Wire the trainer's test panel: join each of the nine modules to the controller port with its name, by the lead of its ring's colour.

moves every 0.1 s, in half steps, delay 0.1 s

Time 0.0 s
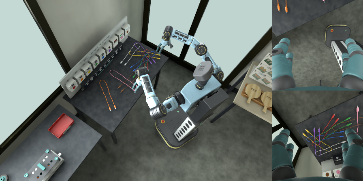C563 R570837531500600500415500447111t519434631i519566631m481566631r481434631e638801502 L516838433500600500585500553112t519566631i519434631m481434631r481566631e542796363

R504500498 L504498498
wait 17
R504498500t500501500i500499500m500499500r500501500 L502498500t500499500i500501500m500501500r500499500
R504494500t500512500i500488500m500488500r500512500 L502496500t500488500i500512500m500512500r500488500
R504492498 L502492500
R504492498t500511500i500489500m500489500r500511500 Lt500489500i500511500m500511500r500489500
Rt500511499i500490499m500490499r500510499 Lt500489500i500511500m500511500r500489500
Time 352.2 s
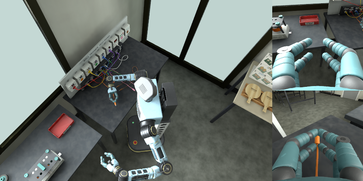C563 R455911433525532408403500474000t519496630i519505631m481507631r481490631e517893491 L448868300435542563570500572021t519519631i519481631m481481631r481519631e557861282

R415422544502518502500t500521487
R427442537508530503500
R444454528512540503500
R459466519518544503500
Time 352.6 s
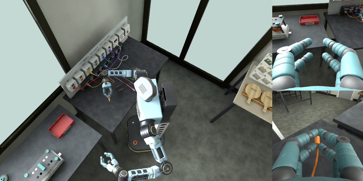C563 R442898440518533407402500481000t519496630i519505631m481507631r481491631e507889497 L448868300435542563570500572021t519519631i519481631m481481631r481519631e557861282

R467472516520546501500
R471476512522546499500
R471478510524548500500
R473478508526546498500
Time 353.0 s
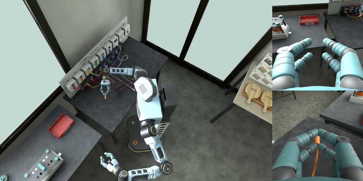C563 R435893442496543410400500504000t519496630i519505631m481507631r481491631e511887499 L448868300435542563570500572021t519519631i519481631m481481631r481519631e557861282

R475478508526546496500
R475478508524546494500
R475480508525546492500
R475482508523548492500
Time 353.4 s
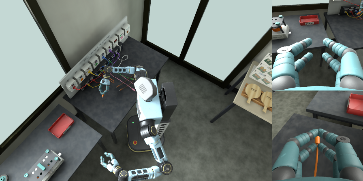C563 R430890444476555420404500528000t519496630i519505631m481507631r481491631e514885502 L448868300435542563570500572021t519519631i519481631m481481631r481519631e557861282

R475482508521548491500
R473482508519548491500e486494505
R473482510517548491500e478500499
R473482510513550491500
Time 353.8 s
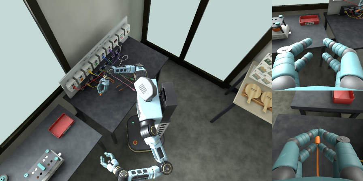C563 R426888445461565435414500551000t519496630i519505631m481507631r481491631e513882505 L448868300435542563570500572021t519519631i519481631m481481631r481519631e557861282

R473480512511552493500
R473480512506552494500
R475480514504554496500
R475480514500554500500
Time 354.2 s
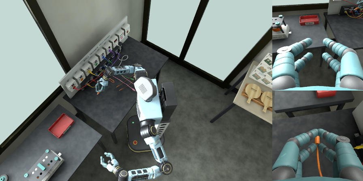C563 R421886447449571452431500572000t519496630i519505631m481507631r481491631e509882504 L448868300435542563570500572021t519519631i519481631m481481631r481519631e557861282

R477482516498554504500
R477482516495552508500
R477482516495550512500
R479482517493550516500
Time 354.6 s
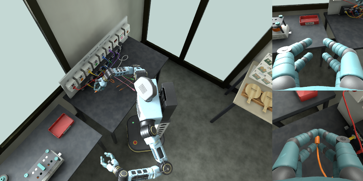C563 R416883450437571468454500589000t519496630i519505631m481507631r481491631e506883503 L448868300435542563570500572021t519519631i519481631m481481631r481519631e557861282

R479484515493550518500
R481486515495548522500
R481486515496548524500
R481486515498546526500
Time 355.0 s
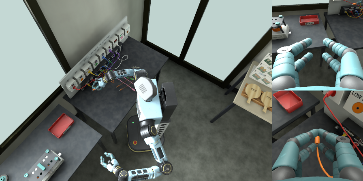C563 R412880453425564484479500598000t519496630i519505631m481507631r481491631e506887499 L448868300435542563570500572021t519519631i519481631m481481631r481519631e557861282

R481486515498546528500
R481488515500546530500
R481490515502544530500e497524460
R479492515504544530500e491522459
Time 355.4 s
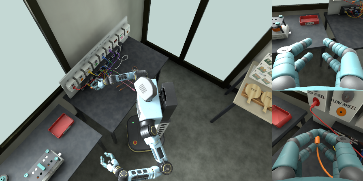C563 R409878455415553503503500600000t519496630i519505631m481507631r481491631e506891493 L448868300435542563570500572021t519519631i519481631m481481631r481519631e557861282

R477492514506544528500e485522457
R475496516506546526500e479522450
R473498516508546527500e473520448
R469500520508546525500e468516446
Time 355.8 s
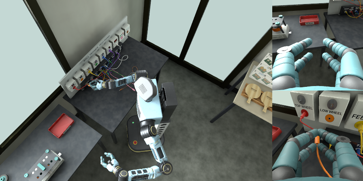C563 R405877458412540524527500596000t519496630i519505631m481507631r481491631e504894486 L448868300435542563570500572021t519519631i519481631m481481631r481519631e557861282

R467504520509544521500e463512447
R466508522507538515500e463506455
R466510522505532510500
R477508518
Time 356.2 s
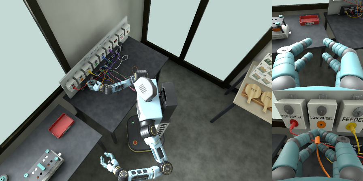C563 R400878461416529546549500587000t519496630i519505631m481507631r481491631e499897478 L448868300435542563570500572021t519519631i519481631m481481631r481519631e557861282

R487504511502512504500
hold
hold
R502500502500500500500
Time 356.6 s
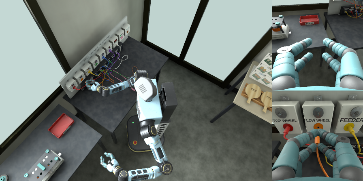C563 R397879463420526554556500583000t519496630i519505631m481507631r481491631e496897475 L448868300435542563570500572021t519519631i519481631m481481631r481519631e557861282

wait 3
R502498504
hold
hold
R502500504
hold
hold
Rt500518489i500471480
Rt500489501i500505500m500480489r500521489
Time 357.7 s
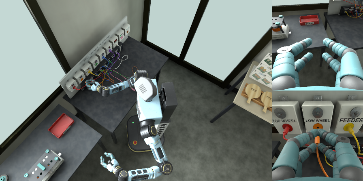C563 R397879464420526554556500583000t519496630i519505631m481507631r481491631e496897476 L448868300435542563570500572021t519519631i519481631m481481631r481519631e557861282

hold
Rt500488501i500505500
Rt500488501i500506500
Ri500507500
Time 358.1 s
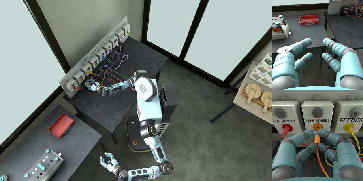C563 R397879464420526554556500583009t519484631i519509631m481507631r481490631e496897476 L448868300435542563570500572021t519519631i519481631m481481631r481519631e557861282

Ri500507500m500485493r500516493
hold
hold
hold
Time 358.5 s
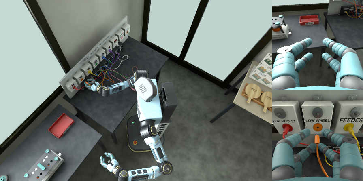C563 R397879464420526554556500583023t519477631i519517631m481507631r481490631e496897476 L448868300435542563570500572021t519519631i519481631m481481631r481519631e557861282

R491498509498502498500
R481498517
R472498524496502496500
R472500526496502496500
R476500524
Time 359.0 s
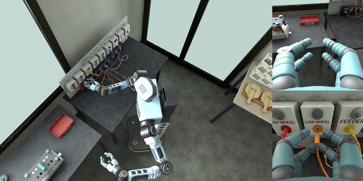C563 R394879465421527555557500582023t519477631i519517631m481507631r481490631e494896475 L448868300435542563570500572021t519519631i519481631m481481631r481519631e557861282

R481500519
R485500515
R489498511
R491498509
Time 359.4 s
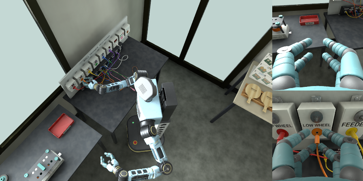C563 R391879468422529555558500582023t519477631i519517631m481507631r481490631e492895475 L448868300435542563570500572021t519519631i519481631m481481631r481519631e557861282

R491498507
R491500507
R493500508
hold
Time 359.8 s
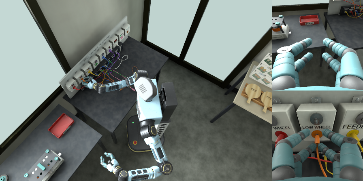C563 R389879469422529555558500582023t519477631i519517631m481507631r481490631e491895475 L448868300435542563570500572021t519519631i519481631m481481631r481519631e557861282

hold
R498502506
hold
R498500506500500500500
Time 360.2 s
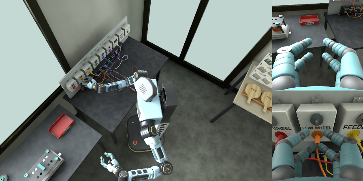C563 R389879470422529555558500582023t519477631i519517631m481507631r481490631e491895475 L448868300435542563570500572021t519519631i519481631m481481631r481519631e557861282

R500500506
hold
R495500508
R491500511
R489502515
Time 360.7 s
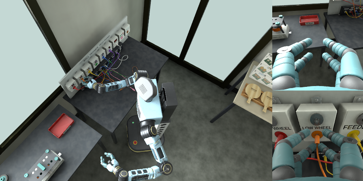C563 R388879470422529555557500582023t519477631i519517631m481507631r481490631e491895475 L448868300435542563570500572021t519519631i519481631m481481631r481519631e557861282

R487502517
R483504517
R481504519e489492509
R479506519
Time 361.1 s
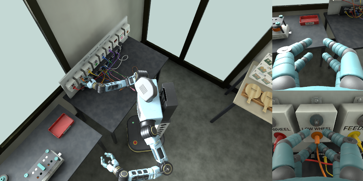C563 R388879471422529555557500582023t519477631i519517631m481507631r481490631e491895475 L449868300435542563570500572021t519519631i519481631m481481631r481519631e557861282

R481504519
hold
R483504517
R495500510i500506500
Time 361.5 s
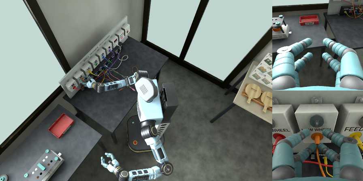C563 R387879471422530554557500582023t519477631i519517631m481507631r481491631e490894476 L449868299435542563570500572021t519519631i519481631m481481631r481519631e557861282

R506498500
R508498499
R508498501
Rr500513495
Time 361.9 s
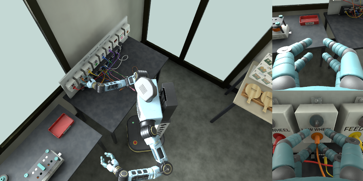C563 R387879471422530555557500582028t519477631i519522631m481507631r481490631e490894476 L448868300435542563570500572021t519519631i519481631m481481631r481519631e557861282

hold
hold
hold
hold
hold
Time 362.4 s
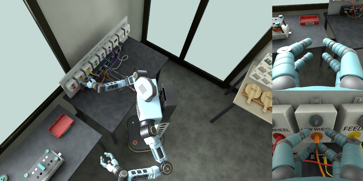C563 R387879471422529555557500582029t519477631i519523631m481506631r481489632e491894476 L448868300435542563570500572021t519519631i519481631m481481631r481519631e557861282

R504498500
R504496500
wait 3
R504498500t500504500i500496501m500504499r500496499
Rm500516500r500490499
R508496499m500518500r500489499
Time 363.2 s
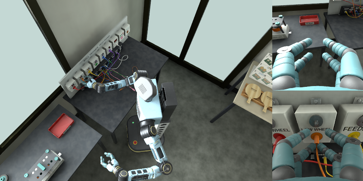C563 R388879471422529555558500582028t519478631i519522631m481507631r481488632e491894476 L448868300435542563570500572021t519519631i519481631m481481631r481519631e557861282

R523490488m500513501r500493500
R542482475500498498500m500503500r500498500
R557476464498490496500m500498500r500501500
R563474462496478494500e529506516
